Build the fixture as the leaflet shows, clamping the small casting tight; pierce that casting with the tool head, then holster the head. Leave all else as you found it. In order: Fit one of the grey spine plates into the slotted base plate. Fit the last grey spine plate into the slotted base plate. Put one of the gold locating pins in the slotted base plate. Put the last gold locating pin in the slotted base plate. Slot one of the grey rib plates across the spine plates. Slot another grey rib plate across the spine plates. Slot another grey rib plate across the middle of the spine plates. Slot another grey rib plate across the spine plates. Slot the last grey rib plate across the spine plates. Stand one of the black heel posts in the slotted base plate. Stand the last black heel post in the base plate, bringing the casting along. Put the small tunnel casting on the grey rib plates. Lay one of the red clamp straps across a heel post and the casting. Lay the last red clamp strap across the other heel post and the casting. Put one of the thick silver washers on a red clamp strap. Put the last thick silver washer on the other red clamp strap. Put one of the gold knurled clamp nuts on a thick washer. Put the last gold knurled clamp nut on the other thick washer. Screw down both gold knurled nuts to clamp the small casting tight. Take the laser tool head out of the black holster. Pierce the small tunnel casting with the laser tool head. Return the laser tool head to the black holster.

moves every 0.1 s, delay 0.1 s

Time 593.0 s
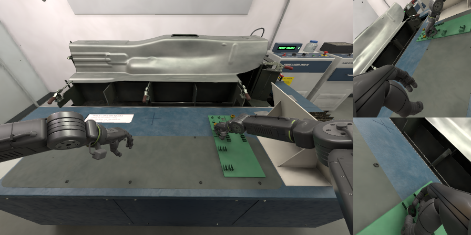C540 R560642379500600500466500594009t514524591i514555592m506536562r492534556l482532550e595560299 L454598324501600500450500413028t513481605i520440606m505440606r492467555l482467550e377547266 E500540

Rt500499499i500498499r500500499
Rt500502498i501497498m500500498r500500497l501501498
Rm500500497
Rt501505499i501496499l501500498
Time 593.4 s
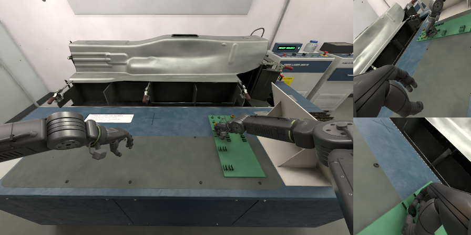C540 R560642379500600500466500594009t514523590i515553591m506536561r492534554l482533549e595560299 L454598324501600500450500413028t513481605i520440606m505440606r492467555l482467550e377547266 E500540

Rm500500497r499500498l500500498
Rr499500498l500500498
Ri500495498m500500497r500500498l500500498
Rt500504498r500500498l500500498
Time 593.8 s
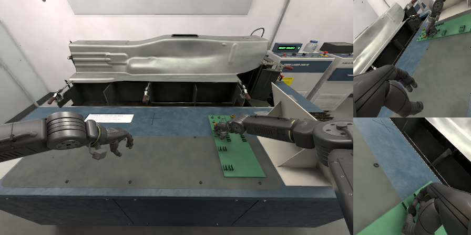C540 R560642379500600500466500594008t515524591i515553592m506536557r491534552l482533546e595560299 L454598324501600500450500413028t513481605i520440606m505440606r492467555l482467550e377547266 E500540

R500497499
R500487499m500501498r500501498l500501499
R500474498
R499461496
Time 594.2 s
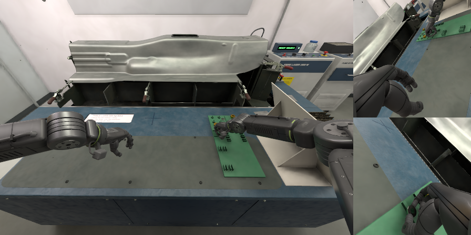C540 R560640379500600500466500594008t515524590i515553592m506537555r492534549l482534545e596558298 L454598324501600500450500413028t513481605i520440606m505440606r492467555l482467550e377547266 E500540

R499453491
R496453480500499499500e517470486
R493457466500497499500
R491463454500496500500e529480472
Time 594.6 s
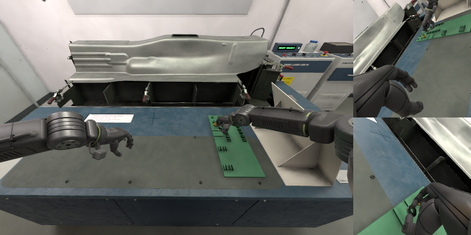C540 R559625376500600501466500594008t515524590i515553592m506537554r492535549l482534544e603549293 L454598324501600500450500413028t513481605i520440606m505440606r492467555l482467550e377547266 E500540

R489468446499495500500e531488468
R488471443499495500500e529493468
R488473441499494500500e526493468
R488473441499494500500e523492468
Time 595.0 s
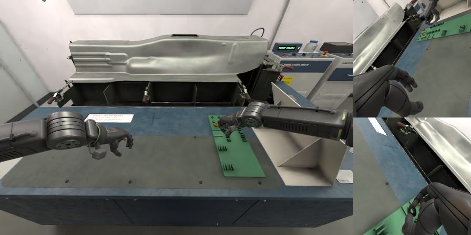C540 R555614358501600501461499592008t515524590i515553592m506537554r492535549l482534544e613545282 L454598325501600500450500413028t513481605i520440606m505440606r492467555l482467550e377546266 E500540

R488473441499494500500
R487473441499495500500
R488473442499495500500
R488475445499495500500
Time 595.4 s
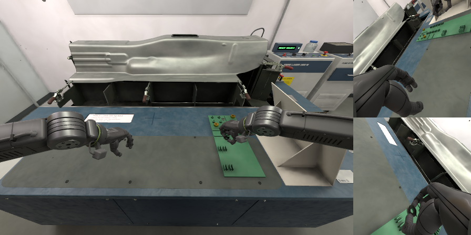C540 R551605339501600501455499589008t515524590i515553592m506537554r492535549l482534544e620544270 L454598325501600500450500413028t513481605i520440606m505440606r492467555l482467550e377547266 E500540

R490478451499495500500
R493486466
hold
hold
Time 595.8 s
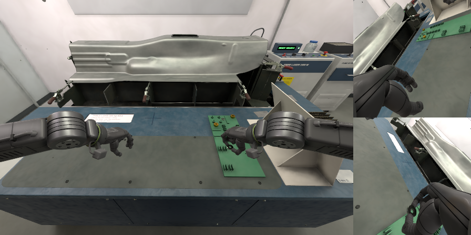C540 R548598324501600501451499587008t515524590i515553592m506537554r492535549l482534544e623544264 L454598325501600500450500413028t513481605i520440606m505440606r492467555l482467550e377547266 E500540

hold
hold
R500499498499500500500
hold
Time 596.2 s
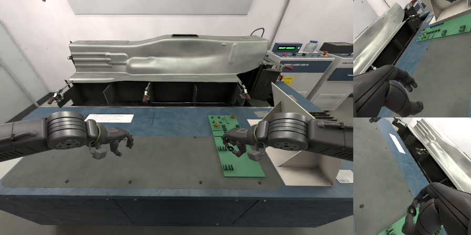C540 R548598323501600501451500587008t515524590i515553592m506537554r492535549l482534544e623544264 L454598325501600500450500413028t513481605i520440606m505440606r492467555l482467550e377547266 E500540

R500499499
hold
B499497497
B496489487
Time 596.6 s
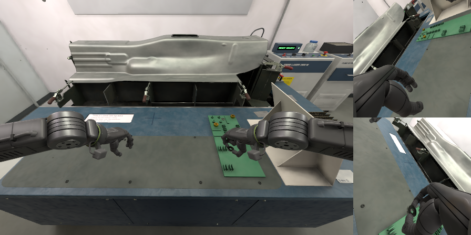C540 R548598323501600500451501587008t515524590i515553592m506537554r492535549l482534544e624544264 L454598325501600500450500413028t513481605i520440606m505440606r492467555l482467550e378547266 E500540

B492477473
B488465459
B484455447
B481447438
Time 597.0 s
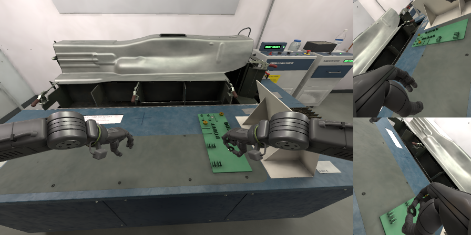C540 R549598323501600500451501587008t515524590i515553592m506537554r492535549l482534544e629544259 L455598324501600500450500413028t513481605i520440606m505440606r492467555l482467550e383546268 E500540

B478442432
B477440429
Rt501503499r500501499l500501499 B477441429
B479444433
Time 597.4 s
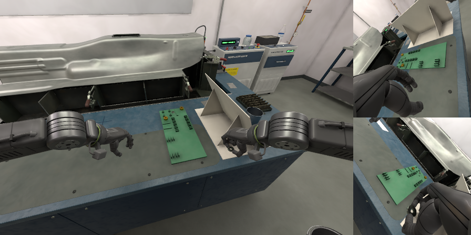C540 R548598323501600500451501587008t515524590i515553592m506537554r492535549l482534544e627544259 L454598324501600500450500413028t513481605i520440606m505440606r492467555l482467550e381547268 E500540

B481450440
B485458449
B489468461
B493479475
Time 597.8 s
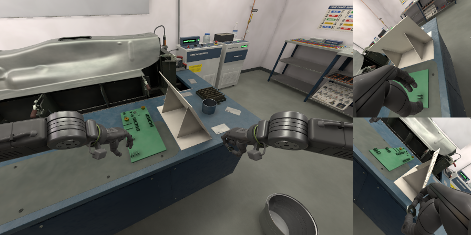C540 R547598324500600500451500587008t515524590i515553591m506537554r492536548l482535544e623544263 L453597325500600500450500413028t513481605i520440606m505440606r492467555l482467550e378547267 E500540

B497491490
B505496501
B516495507
B528491511
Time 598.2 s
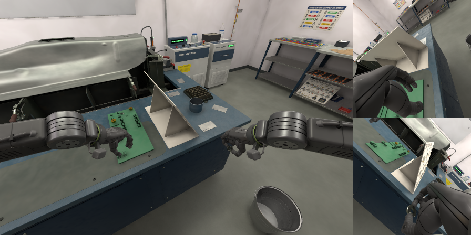C540 R548597324501600500451500587008t515524590i515553591m506537554r492536548l482535544e624544268 L454598325501600500450501413028t513481605i520440606m505440606r492467555l482467550e378547268 E500540

B538487514
B546484517
B552482519
B557481521
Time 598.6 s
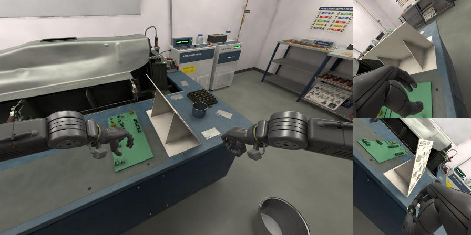C540 R548598324501600500451501587008t515524590i515553591m506537554r492536548l482535544e623544265 L454598325501600500450500413028t513481605i520440606m505440606r492467555l482467550e377547267 E500540

B558480522
B557481522
B554482520
B548483518
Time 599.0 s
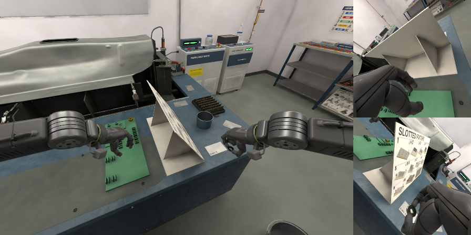C540 R548598323501600500451501587008t515524590i515553591m506537554r492536548l482535544e623544267 L454598325501600500450500413028t513481605i520440606m505440606r492467555l482467550e378546268 E500540

B540486515
B530490511
B519493507
hold
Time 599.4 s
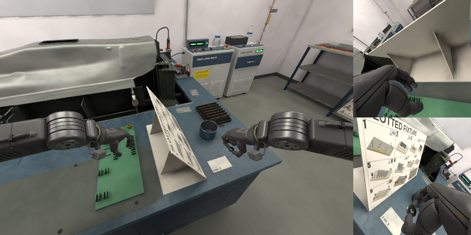C540 R548598323501600500451501587008t515524590i515553591m506537554r492536548l482535544e623544263 L454598324501600500450500413028t513481605i520440606m505440606r492467555l482467550e377546265 E500540

hold
hold
hold
hold
